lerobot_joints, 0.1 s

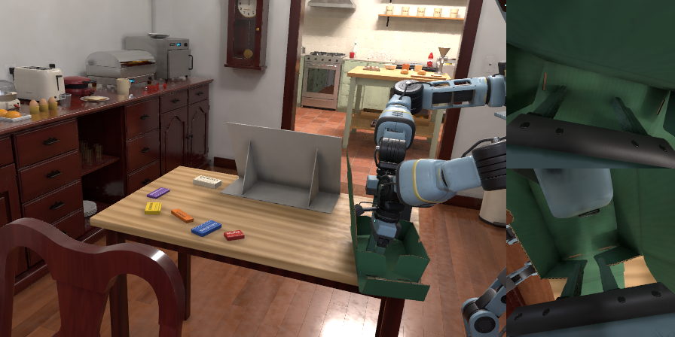R joints 102 16 -109 88 82 -68 -7, 471 -52 80, 1 0 -100, 99 -14 1, 28. L joints 97 16 -114 79 73 -58 66, 517 80 16, 14 -1 -99, -10 -99 0, 85. Torso joints 459. Base. Camera 846 1183 619, 1 -95 -32, -100 -3 5
{"right_j1.pos": 102.2, "right_j2.pos": 16.3, "right_j3.pos": -109.3, "right_j4.pos": 88.2, "right_j5.pos": 82.2, "right_j6.pos": -68.4, "right_j7.pos": -6.9, "right_grip.pos": 26, "left_j1.pos": 97.0, "left_j2.pos": 16.2, "left_j3.pos": -113.8, "left_j4.pos": 79.1, "left_j5.pos": 73.3, "left_j6.pos": -57.6, "left_j7.pos": 66.2, "left_grip.pos": 77, "t1.pos": 459.2, "forward.pos": 0.0, "left.pos": 0.0, "turn_left.pos": 0.0}

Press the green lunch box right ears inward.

{"right_j1.pos": 100.9, "right_j2.pos": 15.9, "right_j3.pos": -109.2, "right_j4.pos": 85.5, "right_j5.pos": 82.9, "right_j6.pos": -67.8, "right_j7.pos": -9.2, "right_grip.pos": 28, "left_j1.pos": 95.8, "left_j2.pos": 15.6, "left_j3.pos": -114.1, "left_j4.pos": 77.2, "left_j5.pos": 73.5, "left_j6.pos": -56.7, "left_j7.pos": 65.1, "left_grip.pos": 77, "t1.pos": 458.0, "forward.pos": 0.0, "left.pos": 0.0, "turn_left.pos": 0.0}
